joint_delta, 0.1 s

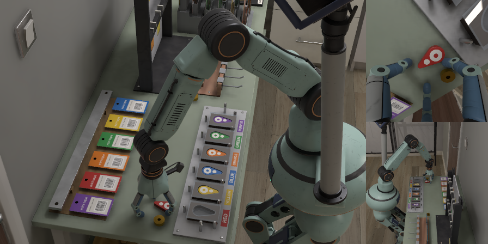R joints -33 35 108 -9 30 -65, 375 261 817, 0 0 -100, -26 97 0, 69, tips 0 -42 147, 37 21 147, -37 21 146. Torso joints 255. Base. Camera 87 1254 2121, 15 -71 -68, -98 -20 0

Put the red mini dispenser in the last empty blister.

R517500496504502480499i500500500m500500500 B500500500
